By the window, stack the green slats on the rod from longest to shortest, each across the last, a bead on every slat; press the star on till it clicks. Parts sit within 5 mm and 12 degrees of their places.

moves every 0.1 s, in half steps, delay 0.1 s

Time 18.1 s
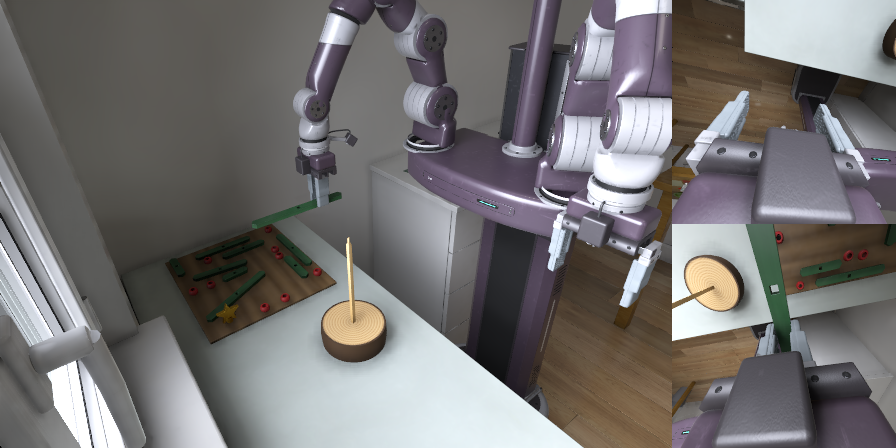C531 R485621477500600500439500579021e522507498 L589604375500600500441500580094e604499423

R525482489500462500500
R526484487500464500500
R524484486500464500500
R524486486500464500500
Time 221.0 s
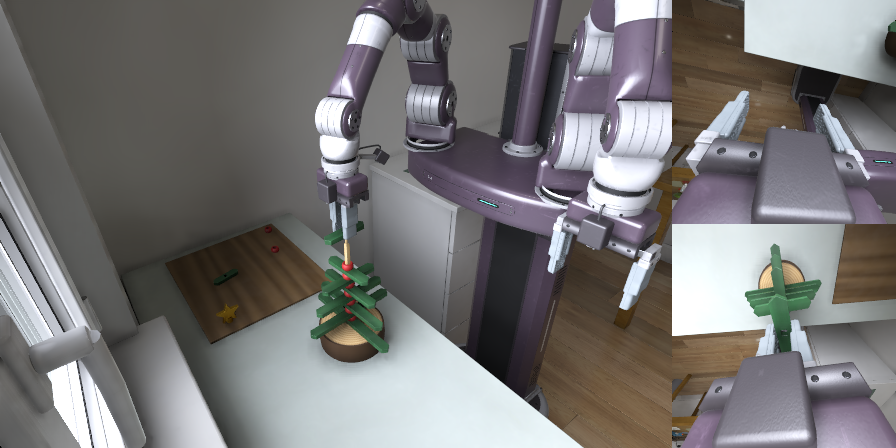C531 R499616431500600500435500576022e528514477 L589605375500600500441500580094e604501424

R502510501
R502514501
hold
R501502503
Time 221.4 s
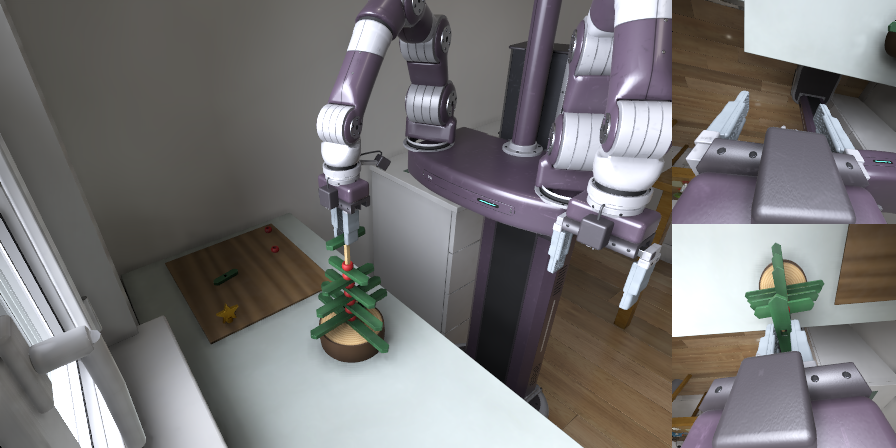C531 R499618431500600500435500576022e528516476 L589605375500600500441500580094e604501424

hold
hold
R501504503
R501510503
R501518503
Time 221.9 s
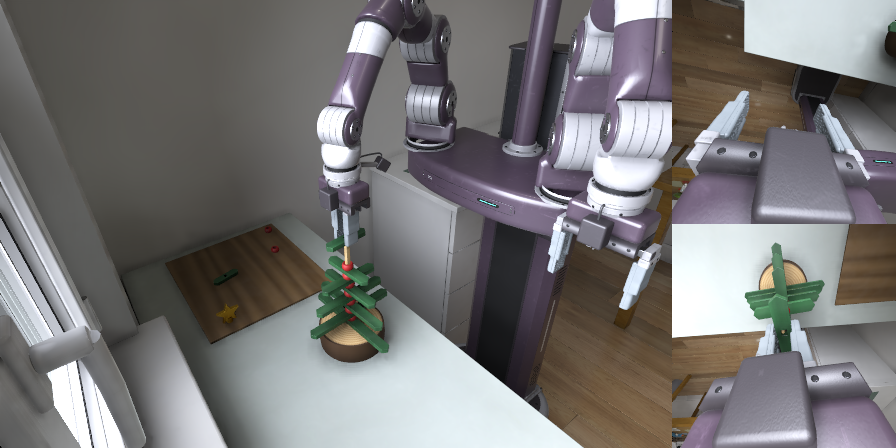C531 R499619431500600500435500576022e528516475 L589605375500600500441500580094e604501424

R501526503
R501534503
R499538502
R499538502
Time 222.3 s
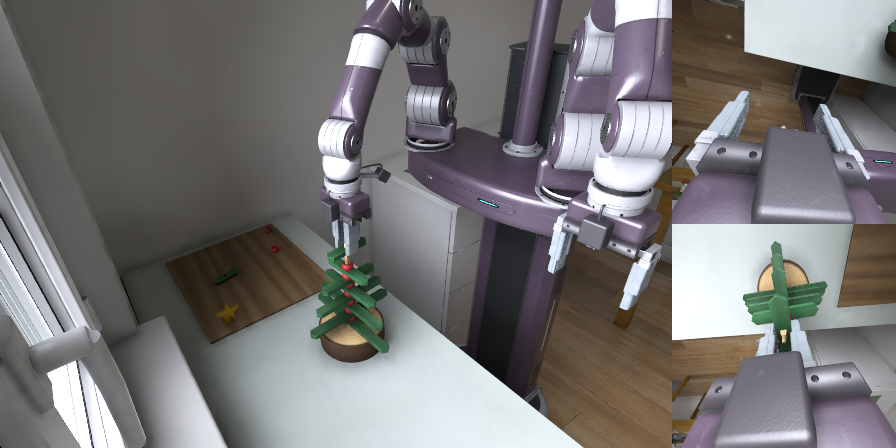C531 R499628431500600500435500576022e526520472 L589605375500600500441500580094e604501424

R501532503
R501522503
R501510503500500500512
R501504503
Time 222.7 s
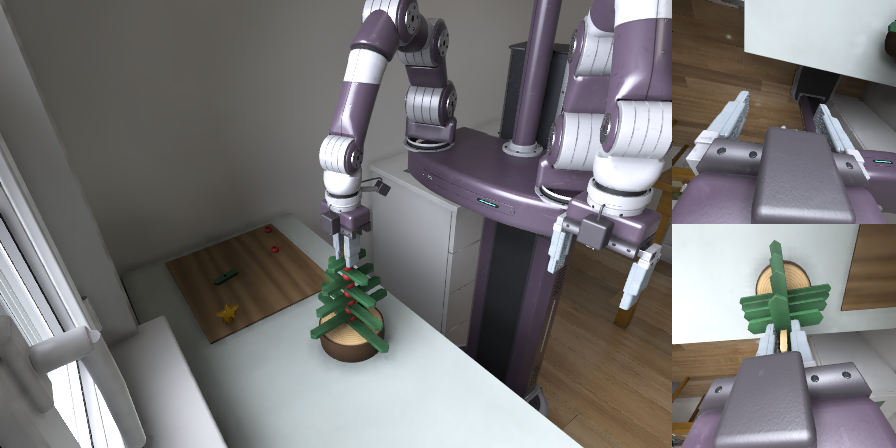C531 R499632431500600500435500576034e524523470 L589605375500600500441500580094e604501424

L501498503
hold
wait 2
R491488495
R479480488
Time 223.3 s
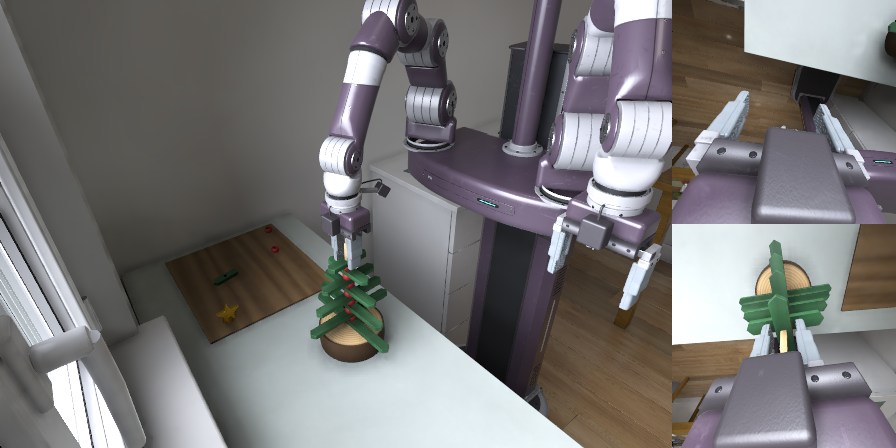C531 R499632431500600500435500576034e524523470 L589605375500600500441500580094e604501424

R464472491497502501500
R451470502495506504504
R437476531491514508500
R430486564487520511500
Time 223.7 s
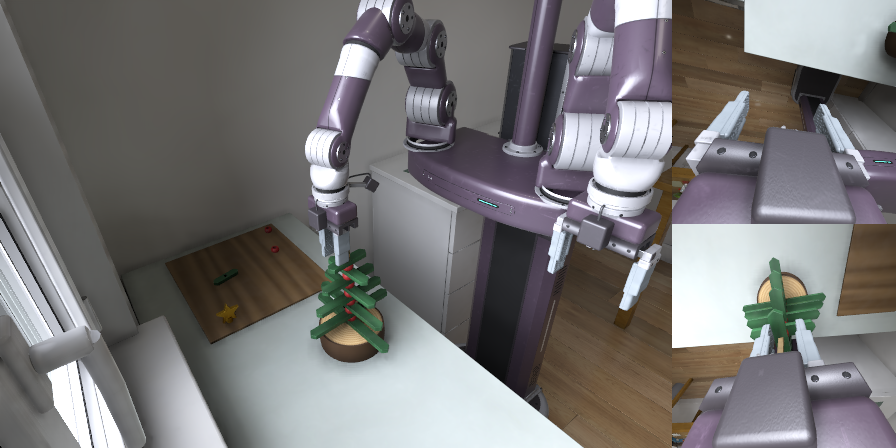C531 R490626430498600498437501578038e521521474 L589605375500600500441500580094e604501424

R428492583488522514500
R430494587489524515500
R431498590489524515500
R431502590489524515500
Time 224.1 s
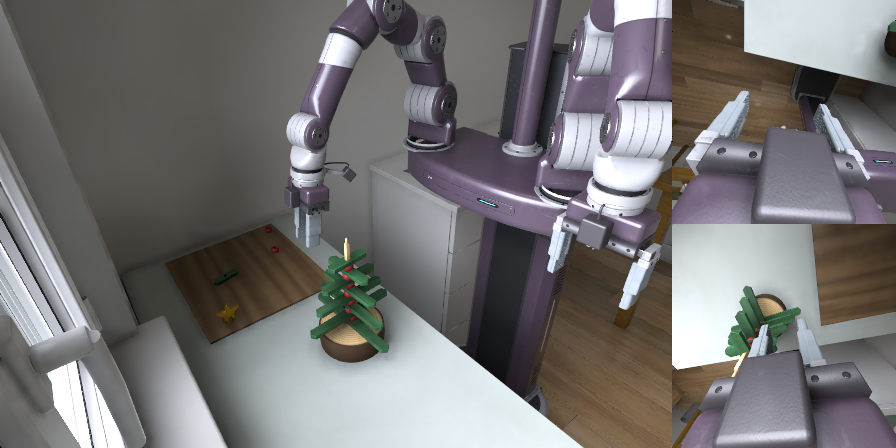C531 R473625449487598488453504588038e517517485 L589605375500600500441500580094e604501424

R434508592491526516500
R440514595492526518500
R446520596494524519500
R449526598495524520500
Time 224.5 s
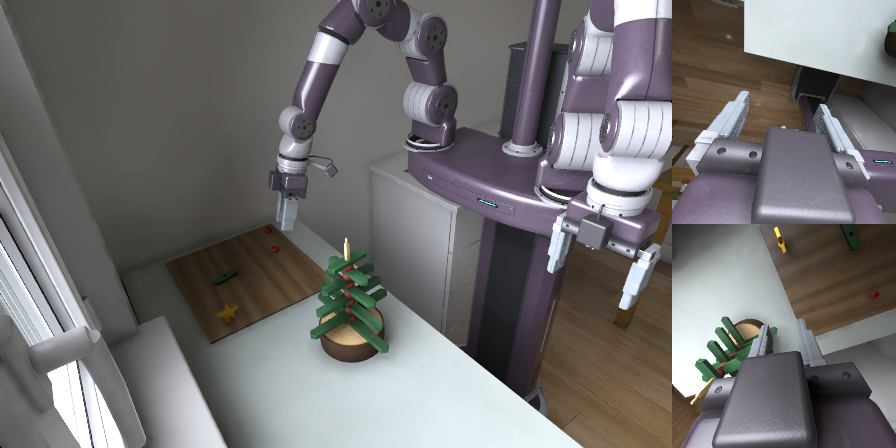C531 R461628466474596485467506594038e513518495 L589605375500600500441500580094e604501423

R456532599496524519500
R460538599498522520500
R463544603498522520500
R465546607498522520500
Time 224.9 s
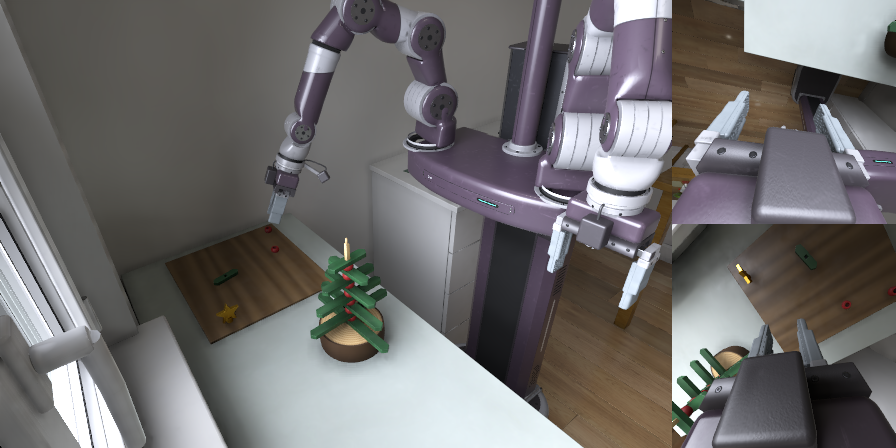C531 R450637488458590489485505599038e506523503 L589605375500600500441500580094e604501424

R470548602500522521500
R473552600502522522500
R475558594504520521500
R478566584504518521500
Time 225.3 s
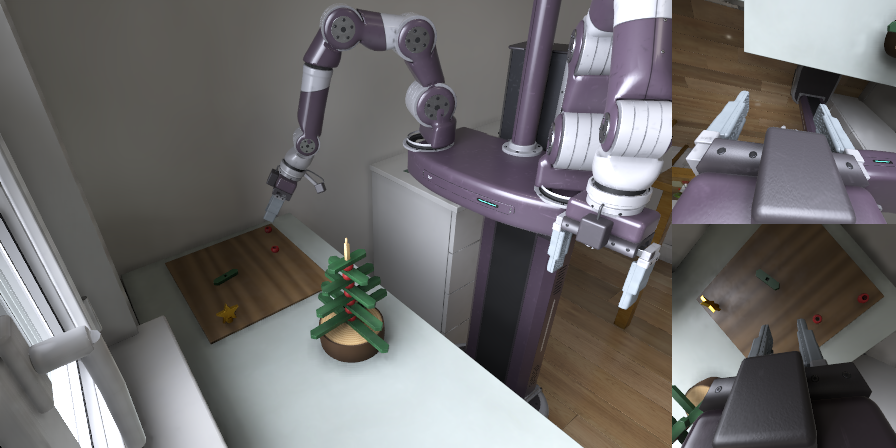C531 R444646507446584495498505600038e498534512 L589605375500600500441500580094e604501424

R483580566504512521500
R488588546506508522500
R495586525505504519500
R501574507506500515500
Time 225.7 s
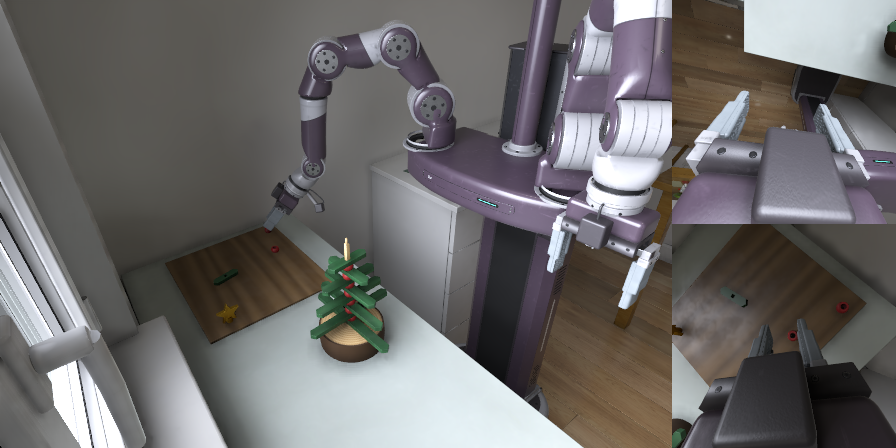C531 R440664519434575502505502600038e490555518 L589605375500600500441500580094e604501424

R503552499503498511500
R505532498
R504514500501498503500
hold
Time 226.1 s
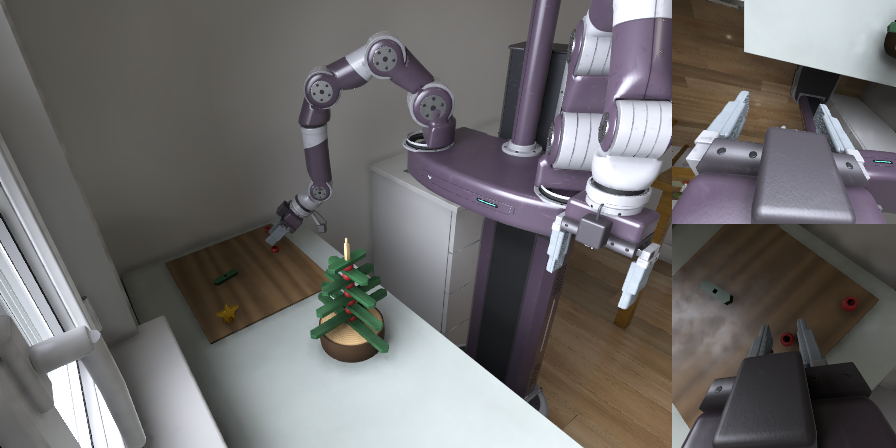C531 R440674519430571502503500600038e488564518 L589605375500600500441500580094e604501424

hold
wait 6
R501498498
hold
hold
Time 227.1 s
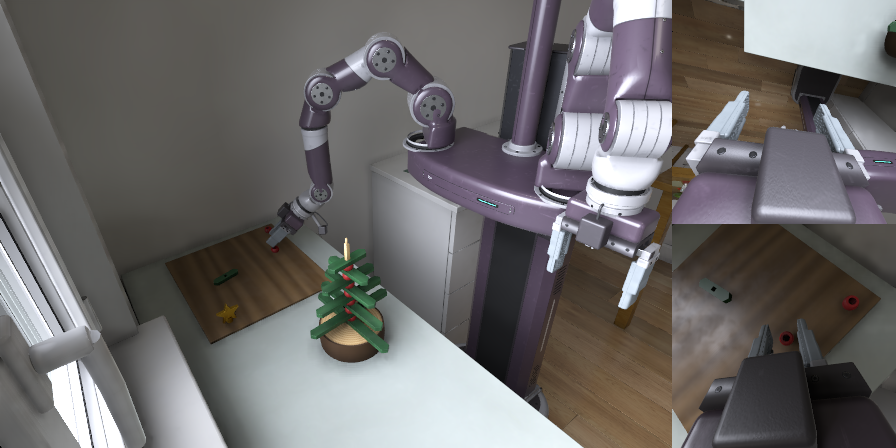C531 R440674519430571502503500600038e488564518 L589605375500600500441500580094e604501424

hold
R501508498
R501518498
R501524498
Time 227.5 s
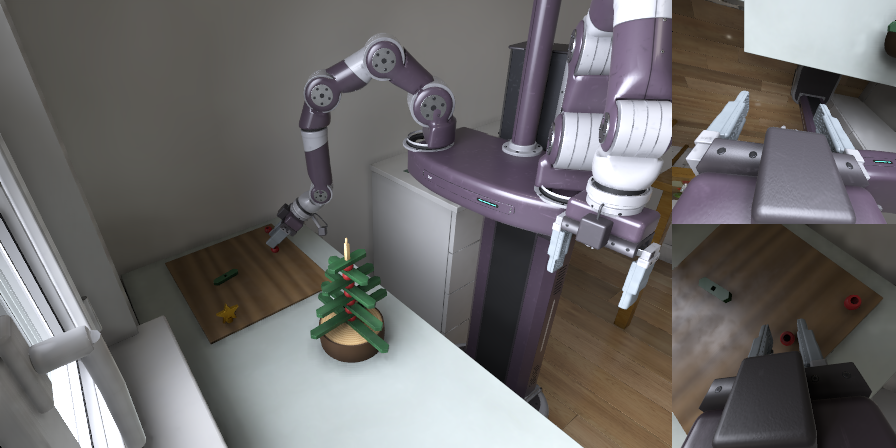C531 R440677519430571502503500600038e488567517 L589605375500600500441500580094e604501424

R500526500
R502520501
R503512499
hold
